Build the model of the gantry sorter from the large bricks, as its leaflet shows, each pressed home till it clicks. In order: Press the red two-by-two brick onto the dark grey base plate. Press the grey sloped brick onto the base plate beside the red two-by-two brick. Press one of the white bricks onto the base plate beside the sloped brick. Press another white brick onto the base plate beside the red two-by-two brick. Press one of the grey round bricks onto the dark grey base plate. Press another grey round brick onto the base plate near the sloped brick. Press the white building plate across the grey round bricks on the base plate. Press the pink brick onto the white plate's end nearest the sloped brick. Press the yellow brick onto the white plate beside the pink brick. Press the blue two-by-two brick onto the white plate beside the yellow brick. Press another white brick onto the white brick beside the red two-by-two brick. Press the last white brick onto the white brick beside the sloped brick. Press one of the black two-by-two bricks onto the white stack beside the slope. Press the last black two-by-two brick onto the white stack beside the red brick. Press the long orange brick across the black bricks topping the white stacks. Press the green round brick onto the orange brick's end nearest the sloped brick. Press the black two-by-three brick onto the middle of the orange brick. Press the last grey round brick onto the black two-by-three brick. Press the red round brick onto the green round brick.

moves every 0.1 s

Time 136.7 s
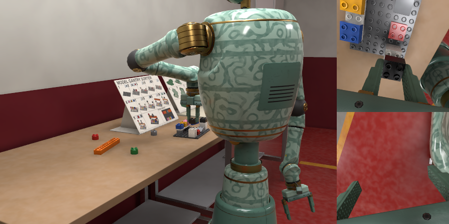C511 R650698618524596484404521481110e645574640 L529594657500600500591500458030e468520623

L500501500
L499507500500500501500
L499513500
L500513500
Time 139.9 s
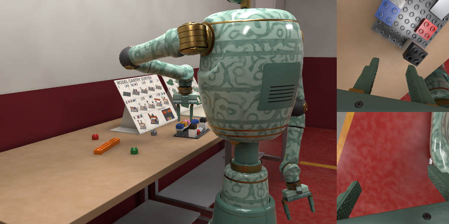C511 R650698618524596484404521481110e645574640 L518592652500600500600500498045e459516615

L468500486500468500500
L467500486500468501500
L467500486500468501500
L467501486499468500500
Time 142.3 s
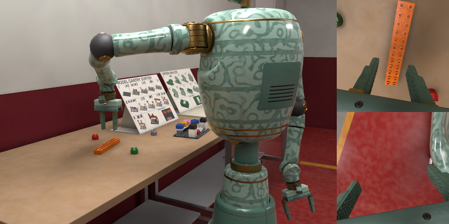C511 R650698618524596484404521481110e645574639 L435593618500600500406500535045e444505554

L496500498
hold
hold
L500513500
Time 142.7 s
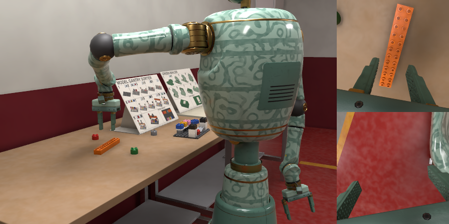C511 R650698618524596484404521481110e645574639 L433593618500600500404500528045e444505554

L500526500
L499529500
L499525500
L500521500
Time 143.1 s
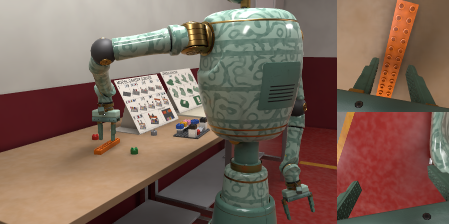C511 R650698618524596484404521481110e645574639 L433606618500600500404500528045e443509558

L501518500
L500514500
L500511499
L500506500
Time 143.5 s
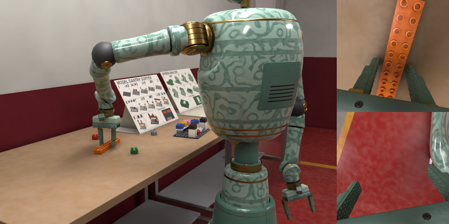C511 R650698618524596484404521481110e645574639 L433612618500600500404500528045e444512561

hold
hold
L501500500500500500473
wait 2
L500499500
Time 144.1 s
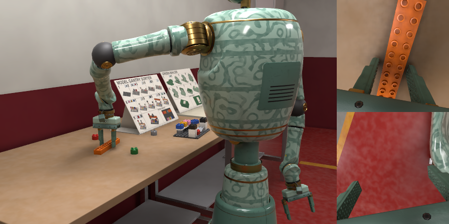C511 R650698618524596484404521481110e645574639 L433612618500600500404500528041e444512562

hold
hold
hold
hold
L507489504500501500500
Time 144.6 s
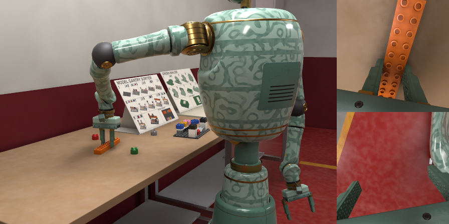C511 R650698618524596484404521481110e645574639 L433612618500600500404500528030e444512561

L516480509
L529481516500501500500
L540486522e498496514
L545490525500502500500
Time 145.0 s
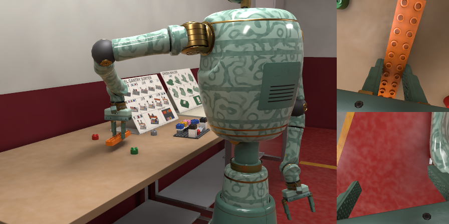C511 R650698618524596484404521481110e645574639 L447604626499600500405499530030e443510563

L545491526
L546491525500502499500
L546490525500502499500
L545490525500502500500
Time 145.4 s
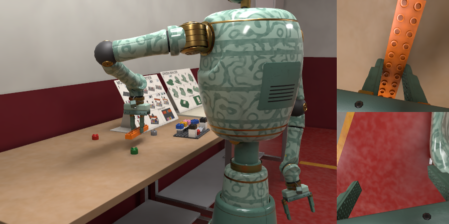C511 R650698618524596484404521481110e645574639 L464601635500600500405500533030e443511575

L545491526500502500500e505501539
L546491526
L546490525500502500500
L545490525500502500500
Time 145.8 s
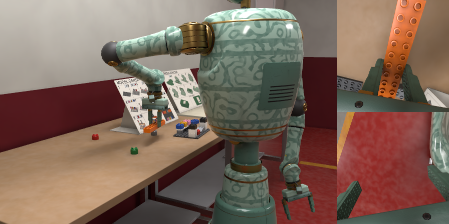C511 R650698618524596484404521481110e645574639 L487596647499600500407499536030e446512592

L545490526500502499500
L545491526
L545491525500502500500
L545490525
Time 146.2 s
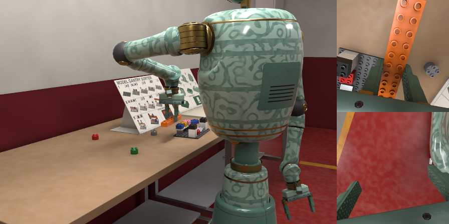C511 R650698618524596484404521481110e645574639 L506592658499600499407500538030e455512610

L545490525501502500500
L546490526
L545491525500502500500
L544491524500502500500
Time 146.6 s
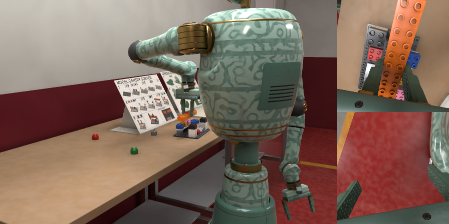C511 R650698618524596484404521481110e645574639 L526588669499600499408500540030e469511627

L540493522501502499500
L530500517
L518507510
L508507504
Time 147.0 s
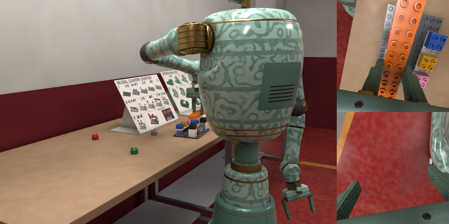C511 R650698618524596484404521481110e645574639 L538589675500600500409500541030e480512635

L502503501
hold
hold
L500506499
L500512499499500500500
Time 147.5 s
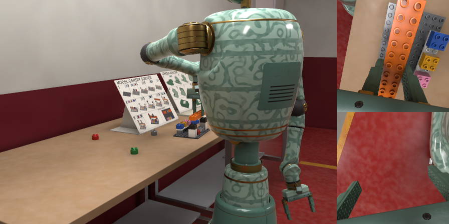C511 R650698618524596484404521481110e645574639 L538590675500600500409500541030e481514635

L500512499
L500508500
L500506500
L500505500
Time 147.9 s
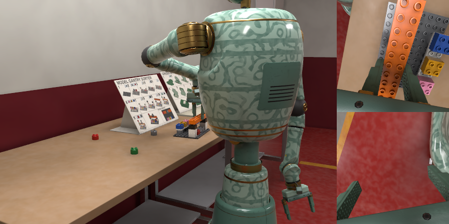C511 R650698618524596484404521481110e645574639 L538595675500600499409500541030e482516635

L500506500
L500509499
L500513499500500500500
L500515499
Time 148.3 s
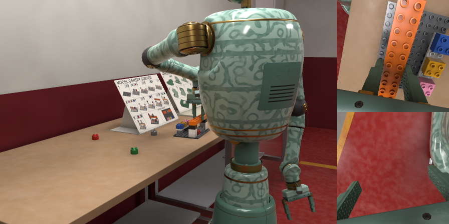C511 R650698618524596484404521481110e645574639 L538596675500600500409500541031e482517635

hold
hold
L500506499
L500501499
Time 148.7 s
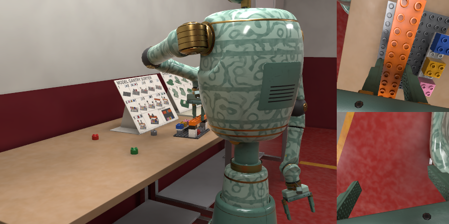C511 R650698617524596484404521481110e645574639 L538596675500600500409500541030e482517635

L500500499
hold
hold
hold
L500500500499500500510
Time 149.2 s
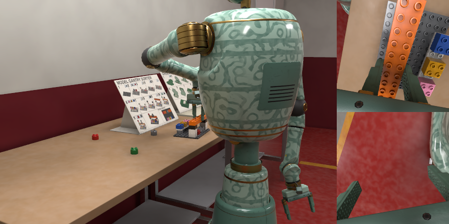C511 R650698618524596484404521481110e645574639 L538596675500600500409500541030e482517635

hold
hold
hold
hold
hold
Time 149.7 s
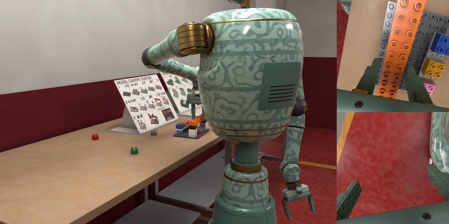C511 R650698618524596484404521481110e645574639 L538596675500600499409500541040e482517635

L498483498500502500505
L495468494500504500500
L483469481500507500500
L470479467500511500500
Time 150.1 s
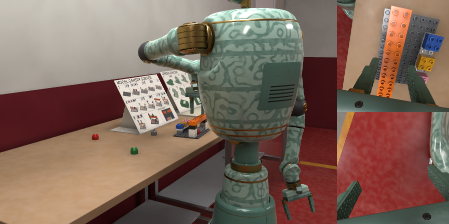C511 R650698618524596484404521481110e645574639 L535586672500600500412500547045e477510633

L463488460500513500500
L461494458499513500500
L462497457499513500500
L462499458499513500500
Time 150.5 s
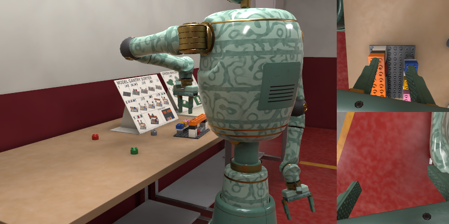C511 R650698618524596484404521481110e645574639 L520583657500600500421500561045e459507617

L461500457499513500500
L461500457499513500500
L461500457499514500500
L462500458499513500500
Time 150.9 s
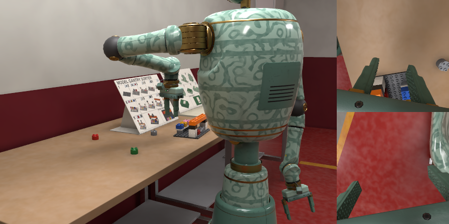C511 R650698618524596484404521481110e645574639 L501583637500600500436500577045e446506594

L462500457499513500500
L461501457500513500500
L462502458500513500500
L462505458499513501500
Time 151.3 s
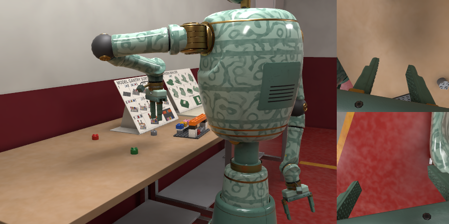C511 R650698618524596484404521481110e645574639 L486583621501600501450500587045e442505564

L463510459499513501500
L464515460500513500500
L468524465500513500500
L474531471500512501500
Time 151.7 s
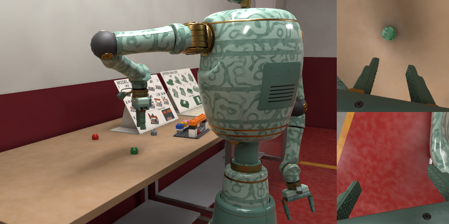C511 R650698618524596484404521481110e645574639 L469590603500600500470500595045e447503541

L483532482500510501500
L491528491500508500500
L497517497
hold
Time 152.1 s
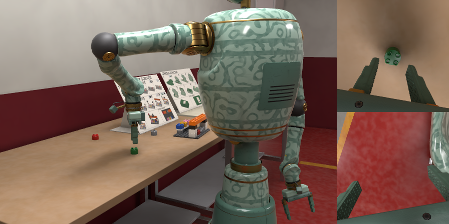C511 R650698618524596484404521481110e645574639 L464602598500600500482500598045e448505540

hold
hold
L499512500
L498524499
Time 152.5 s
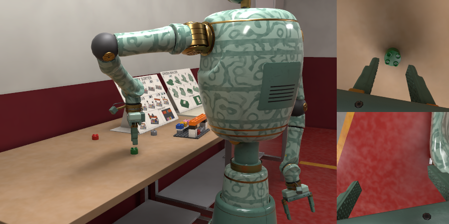C511 R650698618524596484404521481110e645574639 L464604598500600500481500598045e447505542

L499524499
L500517499
L500508500
L500502500
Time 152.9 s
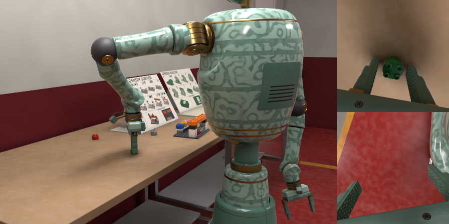C511 R650698618524596484404521481110e645574639 L463612597500600500481500598045e446508546

hold
L500500500500501500473
hold
hold
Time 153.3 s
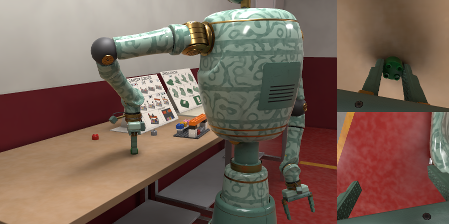C511 R650698618524596484404521481110e645574639 L463612597500600500482500598030e446508546

hold
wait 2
L500488500
L500476500
L501474499
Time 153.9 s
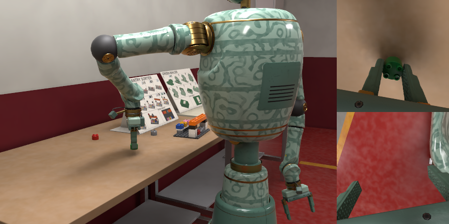C511 R650698618524596484404521481110e645574639 L463606597500600500482500598030e447506543

L501478500
L500487500
hold
hold
hold
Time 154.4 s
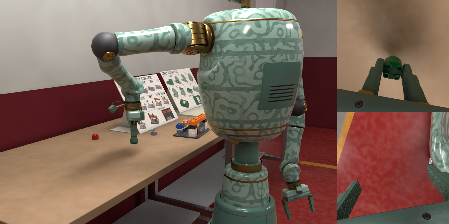C511 R650698618524596484404521481110e645574639 L463601597500600500482500598030e448505540

hold
B505493493
B513482481
B520471470
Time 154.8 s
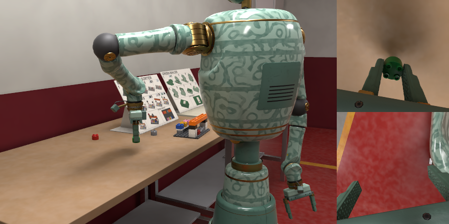C511 R652697619524596484404521484110e648574641 L465601603501600501485499599030e449504547

B524464462
B526461460
B524464463
B519472471
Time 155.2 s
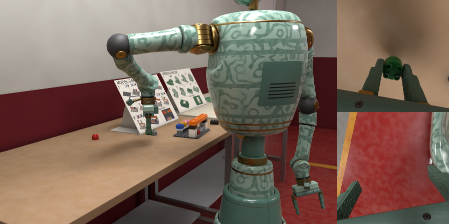C511 R666698628521596480402521496110e663574650 L479601636500600500497500600030e454505578

B511484483
hold
hold
hold
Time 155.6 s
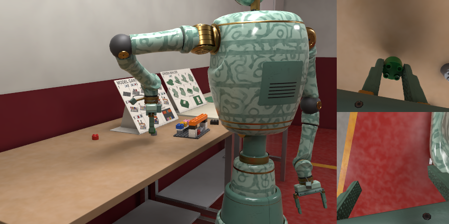C511 R668697629521596480402521498110e667574651 L480601640500600500499500600030e456505586

hold
hold
hold
hold
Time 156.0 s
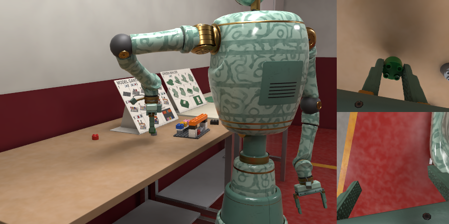C511 R668698629521596480402521497110e667574652 L481601640500600500499500600030e456505586

L513496510500503500500
L527491522500505500500
L537488531500507500500
L541487533500508500500
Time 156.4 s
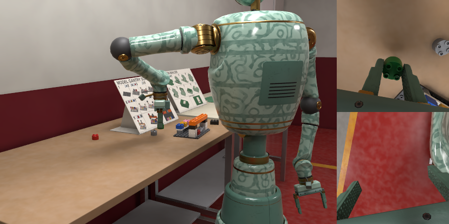C511 R668698629521596480402521497110e666574651 L490598648500600500505500600030e455507596

L542487534500509500500
L543487535500509500500e504507558
L543487536500508499500e509504560
L543486535500508499500
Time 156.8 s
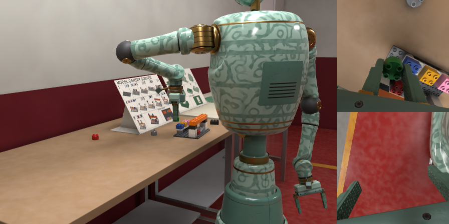C511 R668698629521596480402521497110e667574652 L509592663500600500518500598030e457511620

L543486535500509500500
L542487535501509500500
L543487535500508500500
L542486534500508499500
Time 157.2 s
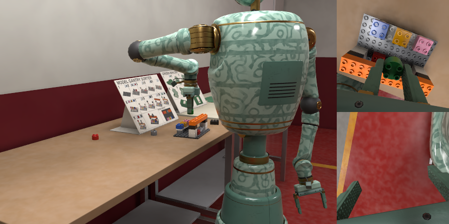C511 R668698629521596480402521497110e667574652 L528587678500600500530500595030e467511645

L541487534501508499500
L539489532501508499500
L530498523500506500500
L519505515501504500500
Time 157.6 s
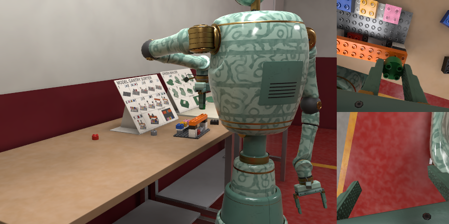C511 R668698629521596480402521497110e667574652 L545583692500600499541501591030e480510661

L508506507
hold
hold
hold
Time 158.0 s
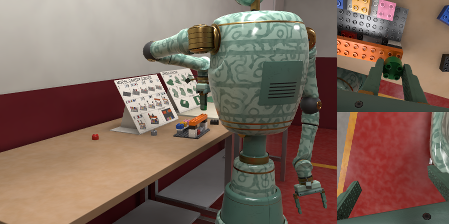C511 R668698629521596480402521497110e667574652 L546584693501600501542499591030e482511662

L500507500499500500500
L500513500
L500513500
L500509500
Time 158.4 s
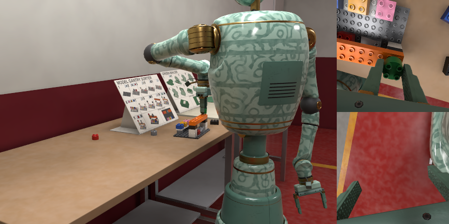C511 R668698629521596480402521497110e667574652 L546589693500600499542500591030e483514662

L500505500
L500504500
L500505500
L500508499
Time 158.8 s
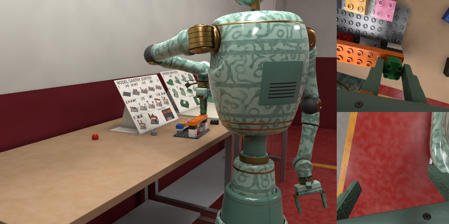C511 R668698629521596480402521497110e667574652 L546591693500600500542500591030e483515662

L500510499
L500509499
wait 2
L500505499
L500502499
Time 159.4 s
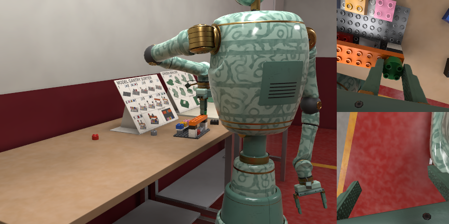C511 R668698629521596480402521497110e667574651 L546591693500600500542500591030e483515662

L500501499
hold
hold
L500501499500500500510
hold
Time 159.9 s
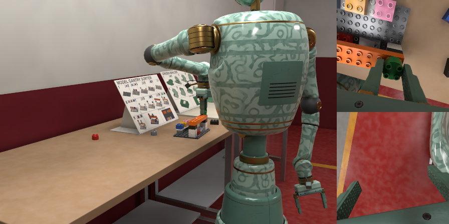C511 R668698629521596480402521497110e667574652 L546591693501600500542500591040e483515662

hold
L500500500
hold
hold
L501483502500499500506
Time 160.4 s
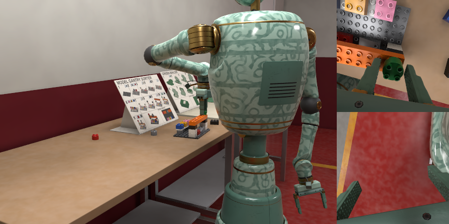C511 R668698629521596480402521497110e667574652 L546591693501600500542500591040e483516662

L504467507500498500500
L512468522500496500500
L520478538499495500500
L525488549499494500500
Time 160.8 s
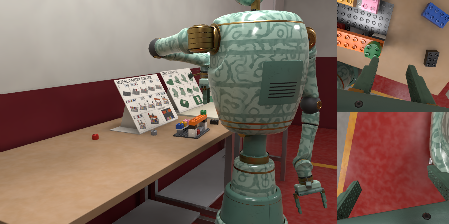C511 R668698629521596480402521497110e667574652 L552579705501600499536500593046e489508668

L526498550500494500500
L524511547501494501500
L522524542501494501500
L517537532501494500500
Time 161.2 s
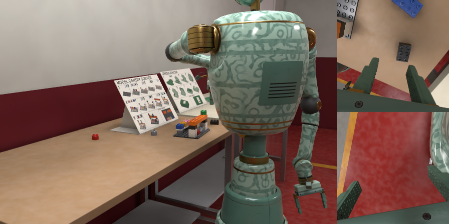C511 R668698629521596480402521497110e667574652 L563585724500600498528502596046e508512677

L511544521502495500500
L505542511502496500500
L501533504502497500500
L500520501
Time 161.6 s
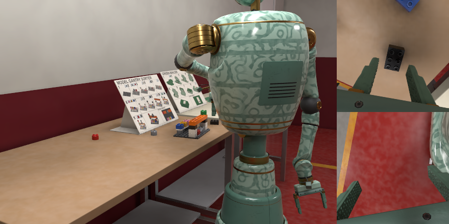C511 R668698629521596480402521497110e667574652 L565601728500600499522501597046e519523676

L499507500501499500500
hold
L500500500
hold
L501501500
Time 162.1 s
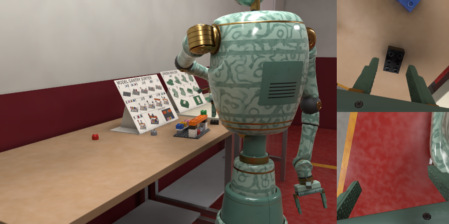C511 R668698629521596480402521497110e667574652 L565602728500600500522500598046e520524676

L502507500
L504513501
L503516501
L501517500
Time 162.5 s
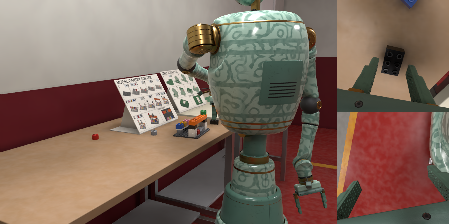C511 R668698629521596480402521497110e667574652 L566607729500600500522500598046e523527676

L501515499
L500512500
hold
L500501500
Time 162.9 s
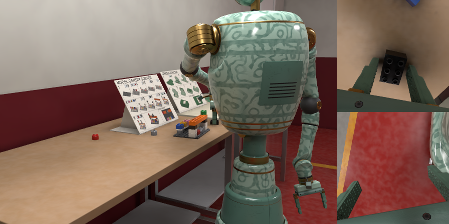C511 R668698629521596480402521497110e667574652 L566612729500600500522500598046e526530674

hold
L500500499500500500472
hold
L500500500
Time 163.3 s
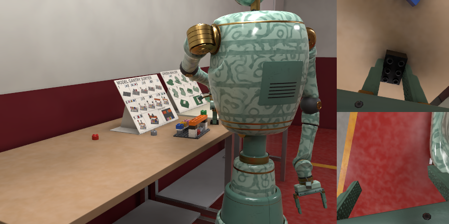C511 R668698629521596480402521497110e667574652 L566612729500600500522500598030e526530674

hold
hold
hold
L500486499500505500500
L499472499500511500500e485482505
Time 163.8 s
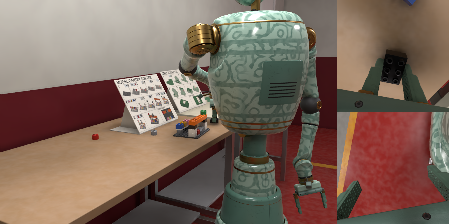C511 R668698629521596480402521497110e667574652 L566608728500600500527500596030e524529675

L497463496500518500500
L496460492500524500500
L492458485499528500500
L488458478499531500500
